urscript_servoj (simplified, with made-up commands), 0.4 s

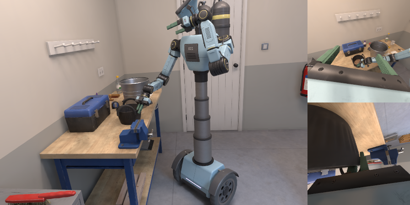R joints 16 21 -32 90 14 -45 11, 542 -159 973, 71 23 -66, -37 93 -7, 9. L joints 63 27 -6 128 -94 89 -2, 372 105 1535, 41 -87 -27, -90 -34 -26, 110. Torso joints 514. Camera 1296 1116 1506, -55 -78 -30, -79 60 -9
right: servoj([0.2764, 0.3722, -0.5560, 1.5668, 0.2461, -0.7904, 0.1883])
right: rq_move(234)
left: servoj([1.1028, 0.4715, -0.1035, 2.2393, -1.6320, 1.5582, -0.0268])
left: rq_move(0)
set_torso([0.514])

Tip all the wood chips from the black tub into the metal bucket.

right: servoj([0.3112, 0.3599, -0.5160, 1.7137, 0.2169, -0.9889, 0.2537])
right: rq_move(255)
left: servoj([1.1021, 0.4723, -0.1017, 2.2401, -1.6306, 1.5584, -0.0269])
